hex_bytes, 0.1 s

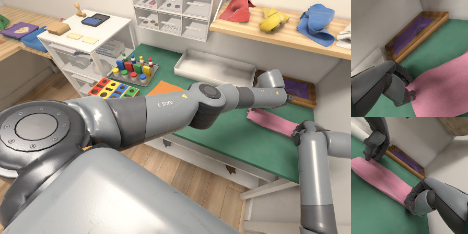R 516 580 289, 6 99 10, 52 -11 85, 0, tips 16 50 120, 24 54 124, 6 56 125, -13 49 121. L 392 592 461, -9 98 -18, -46 -20 -86, 21, tips 17 -31 122, 25 -69 124, 6 -68 124, -14 -66 121. Base. Camera 612, 0 83 56, 100 0 0

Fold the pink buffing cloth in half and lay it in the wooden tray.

800800800800800800FFF800800800800800800800800800800800800800800800800800800D3C7F8829812800800800800800800805814800800800800
